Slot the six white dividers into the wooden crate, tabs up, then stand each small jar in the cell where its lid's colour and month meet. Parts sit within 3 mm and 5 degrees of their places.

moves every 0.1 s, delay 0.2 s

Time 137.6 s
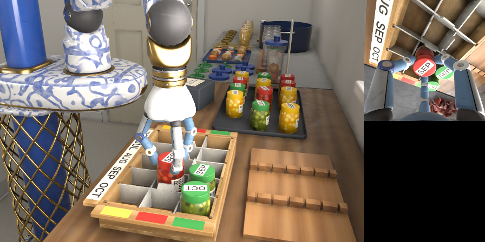C523 R495579398499600499597501476042t500472646i525515646m475515646e472484471

hold
hold
R500499500t500516494i481487491m520488491
hold
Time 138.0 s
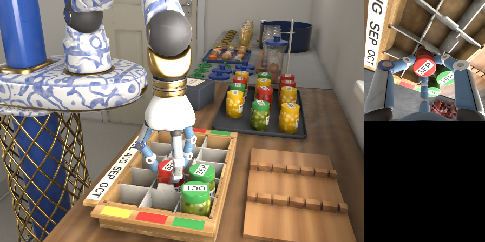C523 R495583398499600499597501476042t500472646i525515646m475515646e473487470

Rt500512496i485490494m515490494
Rt500504498i495497498m505497498
Rt500499500i500501500m499500500
Rt500499500i501501500m499501500
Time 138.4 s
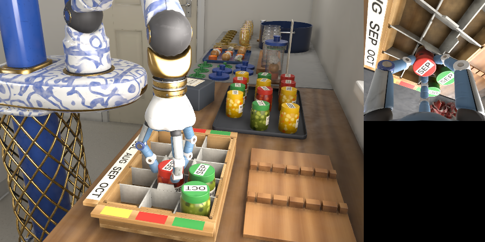C523 R495583398499600499597501476042t500471647i525515646m475515646e473487470

Rt500499500i501501500m499501500
Rt500498500i502501500m499501500
Rt500494500i505502500m495503500
hold
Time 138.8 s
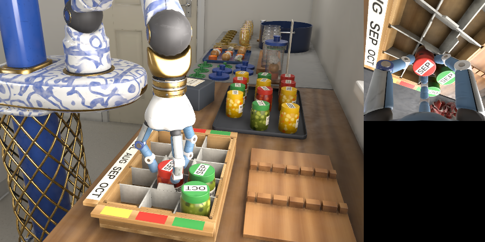C523 R495583398499600499597501476047t500469647i527517646m472516646e473486470

Rm497501500
Rm499500500
R500498500
R500490500
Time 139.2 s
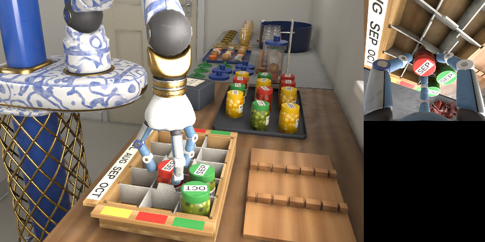C523 R495583398499600499597501476057t500463647i531518647m468518646e473486470

R501481502
R508480509
R516483517500499500500
R526489527500497500500
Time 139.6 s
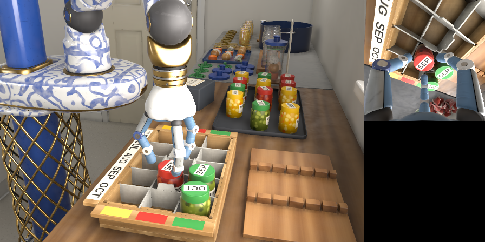C523 R495577399499600499597501476057t500463647i532518647m468518646e473484471

R533494535501496500500
R537497540501496500500
R538499540500497500500
R537500539500497500500
